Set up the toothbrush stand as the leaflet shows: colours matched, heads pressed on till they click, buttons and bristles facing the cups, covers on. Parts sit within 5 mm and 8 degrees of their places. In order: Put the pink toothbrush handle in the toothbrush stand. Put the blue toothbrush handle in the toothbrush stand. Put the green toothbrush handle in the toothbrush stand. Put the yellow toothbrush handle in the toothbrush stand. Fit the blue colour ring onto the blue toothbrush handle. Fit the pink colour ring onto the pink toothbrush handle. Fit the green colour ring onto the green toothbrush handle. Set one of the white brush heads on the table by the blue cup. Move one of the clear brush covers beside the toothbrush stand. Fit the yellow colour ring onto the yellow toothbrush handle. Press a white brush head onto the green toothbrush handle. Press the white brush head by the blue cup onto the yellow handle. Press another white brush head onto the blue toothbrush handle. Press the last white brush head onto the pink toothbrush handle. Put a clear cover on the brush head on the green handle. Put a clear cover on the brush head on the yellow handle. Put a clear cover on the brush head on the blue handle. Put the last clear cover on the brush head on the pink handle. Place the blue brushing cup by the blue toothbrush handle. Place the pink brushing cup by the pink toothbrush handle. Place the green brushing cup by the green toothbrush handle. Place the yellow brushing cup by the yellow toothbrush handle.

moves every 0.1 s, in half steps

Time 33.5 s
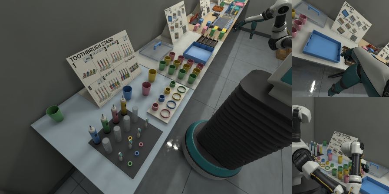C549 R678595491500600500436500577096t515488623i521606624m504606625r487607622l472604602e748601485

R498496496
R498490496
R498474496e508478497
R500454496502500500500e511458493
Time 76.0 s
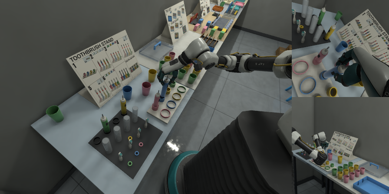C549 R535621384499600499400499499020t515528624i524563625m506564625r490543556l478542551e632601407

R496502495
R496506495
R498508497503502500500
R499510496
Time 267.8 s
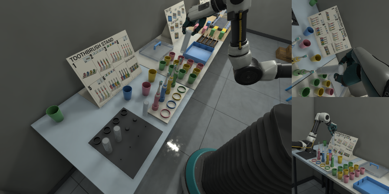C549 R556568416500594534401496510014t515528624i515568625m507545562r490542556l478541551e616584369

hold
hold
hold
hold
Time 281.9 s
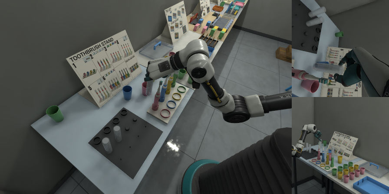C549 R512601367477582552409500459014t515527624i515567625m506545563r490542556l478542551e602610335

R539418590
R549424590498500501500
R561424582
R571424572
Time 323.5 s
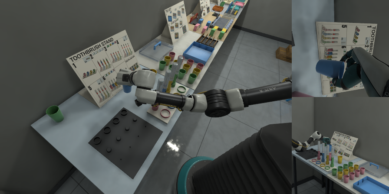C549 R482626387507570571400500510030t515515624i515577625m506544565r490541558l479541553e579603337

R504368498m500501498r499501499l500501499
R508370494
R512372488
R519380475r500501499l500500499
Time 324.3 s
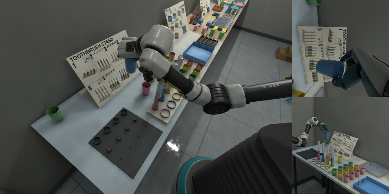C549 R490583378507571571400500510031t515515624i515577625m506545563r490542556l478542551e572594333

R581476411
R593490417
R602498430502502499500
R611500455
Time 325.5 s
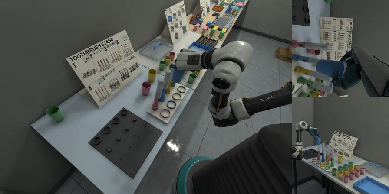C549 R542586370507570571401500510031t515515624i515577625m506545563r490542556l478542551e598621337

R537608516
R521618507
R510624502
R504624498
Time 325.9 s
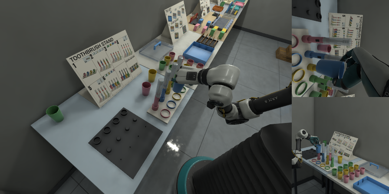C549 R549610374508570571401500511031t515515624i515577625m506545563r490542556l478542551e621631344

R503624496
R503610496
R501586497
R501556497
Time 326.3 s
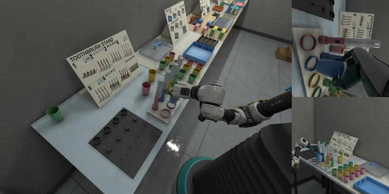C549 R549631374508570571401500511031t515515624i515577625m506545563r490542556l478542551e637635342

hold
R501506497t502513498r500501500
hold
hold
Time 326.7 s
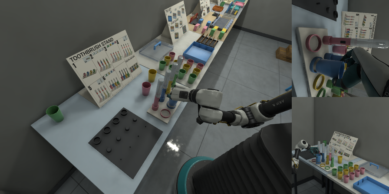C549 R549635374508570571401500511031t516515624i515577625m506545563r490543556l478542551e639635342

hold
hold
R498496496
hold
hold
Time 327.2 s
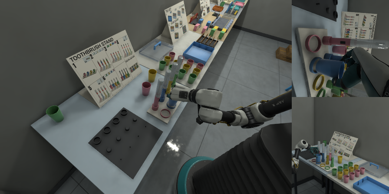C549 R549635373507570571401500510031t516515624i515577625m506545563r490543556l478542551e638635342

Rt500512499
hold
hold
R499500498
R500504500501500497500
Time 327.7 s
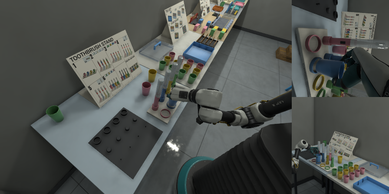C549 R549635373507570571401500510031t516515625i515577625m506545563r490543556l478542551e638635342

R500508500
R502508499
R501510497
R501510497
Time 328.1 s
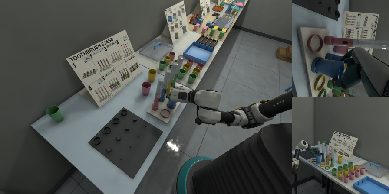C549 R549636374508570571401501510031t516515625i515577625m506545563r490543556l478542551e639635342

R501510497
R501510497
R501510497
R502508499
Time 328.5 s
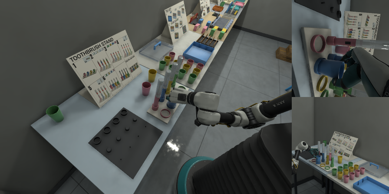C549 R548639373508570571401501510031t516515625i515577625m506545563r490543556l478542551e640635341

R502502499
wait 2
Rt500508499i501492499
Rt500502500i500498500
Rt500498500i500502500
Rt500496500i500503500
Rt500494500i500506500m500500501r500499501l500500501
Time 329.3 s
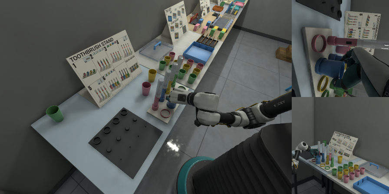C549 R549640374508570571401501510034t515513625i515579625m506545563r490543556l478542551e641635341

Rt500493500i500508500m500499505r500498503l501499504
Rt500496500i500506500m500498507r500497504l500499503
Rm500499507r500499506l501498505
R499492498t500497500i500503500m500500506r500499505l500500503
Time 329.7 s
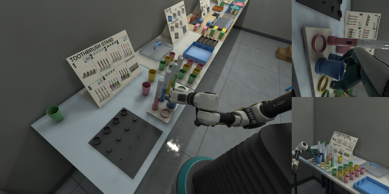C549 R549640374508570571401501510043t515507625i515586625m506543568r490540560l478540554e641635341

R499476498i500503500m500501504r500499503l500500503
R499454498r500500502l500500502
R501426497m500500501r500500502
R499408498500502500500m500500501
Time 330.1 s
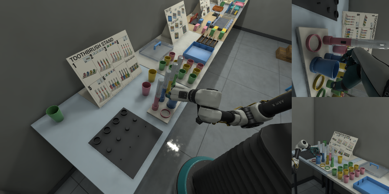C549 R549635374508570571401501510047t515504625i515589625m506544573r490540564l478540558e637635342

R499394498l501500501
R499388498500504500500r500500501
R500386496500504500500
R499386494500506500500l500499501
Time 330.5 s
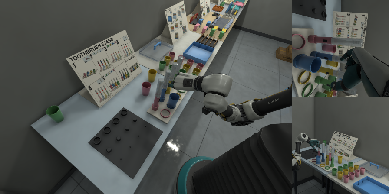C549 R548614374509570571401501512048t514504625i515589625m506544574r490540566l479540559e623632343

R498384487502506499500
R495384480502506499500
R492392466500506500500
R487408451500506500500
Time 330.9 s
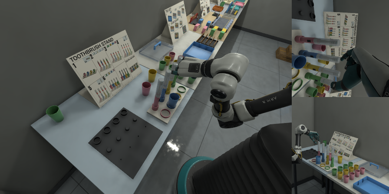C549 R548593371512570571401501516048t514504625i515589625m506544574r490540566l479539560e602624334

R481440429500506500500
R468466416502506499500
R446486413502506499500
R427494427500506500500
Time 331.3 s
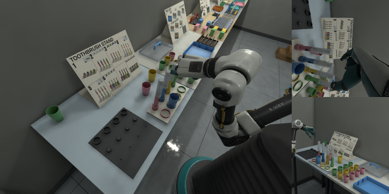C549 R543585359515570570402501519048t514504625i515589625m506544574r490540566l479539560e592617311

R415506453
R416520474500504500500
R432546489501504502500
R449572491501504502500
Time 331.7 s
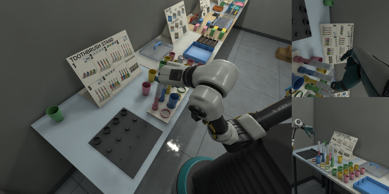C549 R526589350518570570403502523048t514504625i515589625m506544574r490540566l479539560e589613306

R468596493501504502500
R479608494501506502500
R490618498
R497618499498504501500
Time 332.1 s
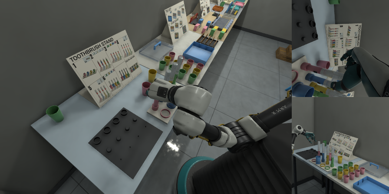C549 R521608349520569569404501527048t514504625i515589625m506544574r490540566l479539560e597620308

R502618499498504501500
R502608499
R504588498500504500500
R504560498
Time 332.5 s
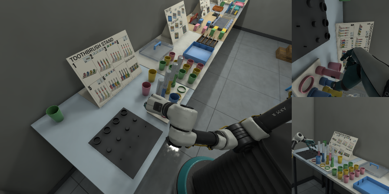C549 R521629349521570568404501529048t514504625i515589625m506544574r490540566l479539560e605625310

R503530496
R501508497
hold
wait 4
R504496500
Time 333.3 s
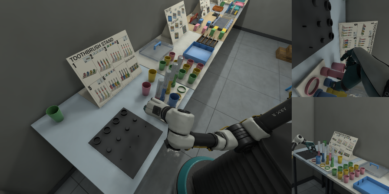C549 R521634349522570568404501529048t514504625i515589625m506544574r490540566l479539560e606626310

hold
hold
hold
R501500497
R501512497e500516500
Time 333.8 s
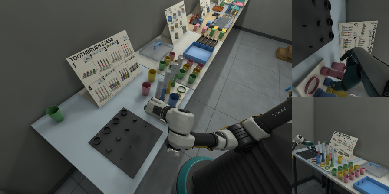C549 R521634349522570568404501529048t514504625i515589625m506544574r490540566l479539560e607626311

R502530499e500536500
R504550498e500554500
R502554499e500558500
R501548497e499556498
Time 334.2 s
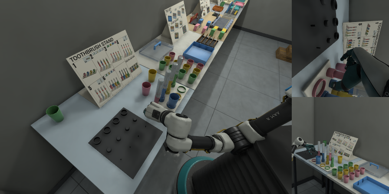C549 R521642349522570568404501529048t514504625i515589625m506544574r490540566l479539560e607634310

R502536499e495552498
Re493538499
R502500499
hold
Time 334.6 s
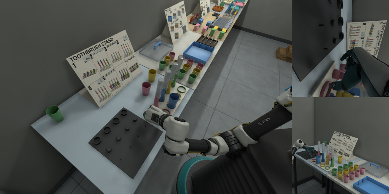C549 R521647350522570568404501529048t514504625i515589625m506544574r490540566l479539560e606642310

hold
hold
hold
R493482508500504500500
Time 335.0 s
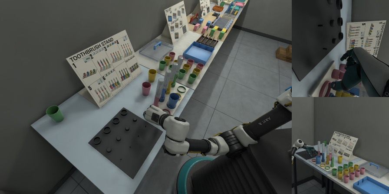C549 R521647349522570568404501529048t514504625i515589625m506544574r490540566l479539560e606642310

R482466522501510502500
R460452546501520502500
R446454567500526500500
R438454583500532500500
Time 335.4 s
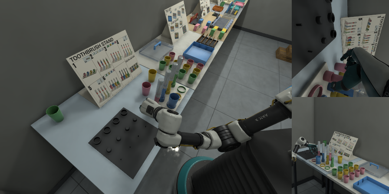C549 R516642355527570566407500537048t514504625i515589625m506544574r490540566l479539560e595636316

R441454593500536500500
R458454601499538503500
R474454606499538503500
R496456611499536503500
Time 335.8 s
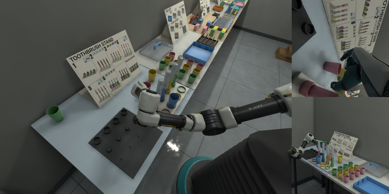C549 R506633375543570556420501560048t514504625i515589625m506544574r490540566l479539560e579623328

R512460607501534502500
R521474599501528502500
R521492583501524502500
R515516553501516502500
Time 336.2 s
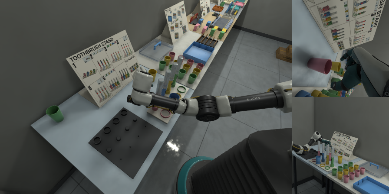C549 R509629394553571547434500575048t514504625i515589625m506544574r490540566l479539560e574615339

R509528527
R505524506500502500500
R503510501
hold
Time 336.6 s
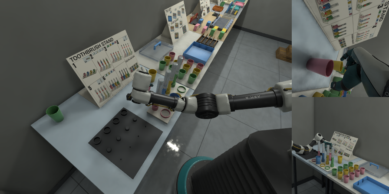C549 R510633398555571545437500577048t514504625i515589625m506544574r490540566l479539560e575614341

hold
hold
R504516498
R504538498
R504552498
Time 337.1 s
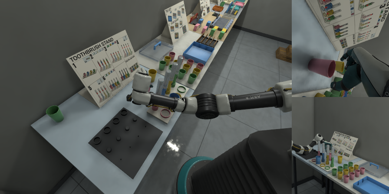C549 R510636398555571545437500577048t514504625i515589625m506544574r490540566l479539560e575615341

R502548499
R502528499
R504510498
R503496496501500502500
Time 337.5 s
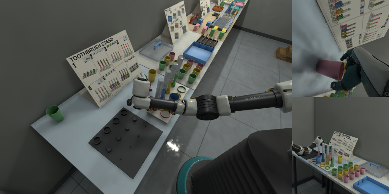C549 R510643398555571545437500577048t514504625i515589625m506544574r490540566l479539560e576617341

Rt500504500i500494500
hold
R502496499i500494500
Rt500503500i500494500
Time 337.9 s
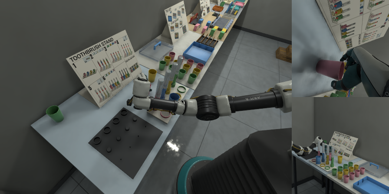C549 R510643398554571545437500577041t515507625i515584625m506544574r490540566l479539560e576617341

Rt500503500i500495500
Rt500503500i500495500
Rt500503500i500495500
Rt500503500i500495500
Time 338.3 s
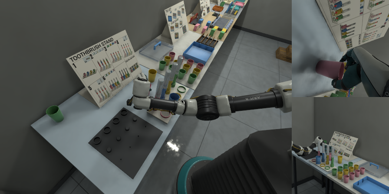C549 R510643398554571545437500577036t514510625i515578625m506544574r490540566l479539560e576617341

Rt501500500i500499500
Rt501505500i501495500m500500499r500500499l500500499
Rt501510499i501491499m500500497r500500497l501500497
Rt500512499i501489498
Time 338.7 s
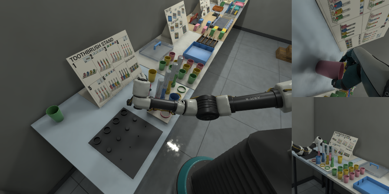C549 R510643398554571545437500577034t515511625i515576626m506544573r490540565l479539559e576617341

Rt500513499i501487498m500500497r500500497l501501497
Rm500500497r500500497l501501497
R504486498m500500497r500500497
R504470498m500500497r500500497l500500498
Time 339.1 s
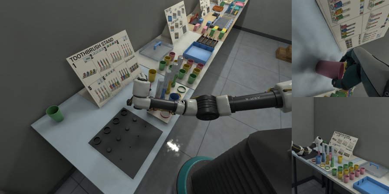C549 R510643398555571545437500577033t515512625i515576625m506544569r490540561l479540555e576617341

R504442498500498500500
R503412496500494500500m500500497r500501497l500500498
R503388496502490499500
R503376496502486499500m500500497l500501498
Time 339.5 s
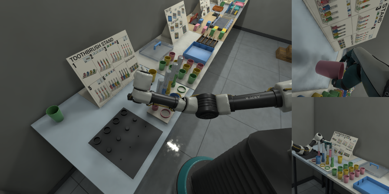C549 R510629398553571547434500575033t515512625i515575625m506544565r490540558l479540553e575615342

R504374498502484499500
R504370498500484500500m500501498r499501499l500501499
R505370496500484500500
R505368493500482500500
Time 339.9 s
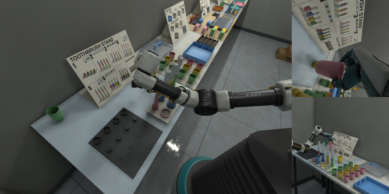C549 R510606398548571552427499568033t515512625i515575625m506545563r490541557l478541551e572609343

R506370484500482500500r500502499l500501499
R507374474501482502500
R508390458503482501500
R510408444502482499500
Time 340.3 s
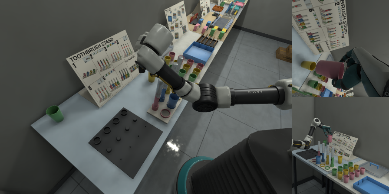C549 R510583394541571558419499559033t515512625i515575625m506545563r490543556l478542550e567600341

R514438424500484500500
R520466408500484500500
R533486395500482500500
R550494393502482499500
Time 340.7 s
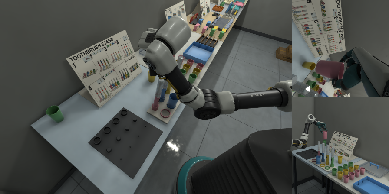C549 R513576378534570563413499549033t515512625i515575625m506545563r490543556l478542550e565601330

R573498402500482500500
R589502417500482500500
R591518436500482500500
R581540452499484498500
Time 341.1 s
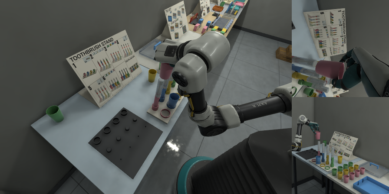C549 R525576364526570566408498539033t515512625i515575625m506545563r490543556l478542550e570610318

R561568466501486497500
R544594476501484497500
R530614483500482500500
R520622490500482500500
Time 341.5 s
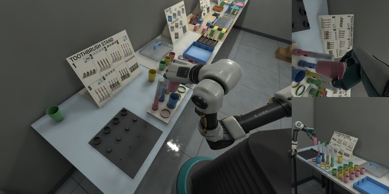C549 R536593357518570569404498527033t515512625i515575625m506545563r490543556l478542550e584626312

R511622495500484500500
R505622497500484500500
R504622498500486500500
R505620497500486500500
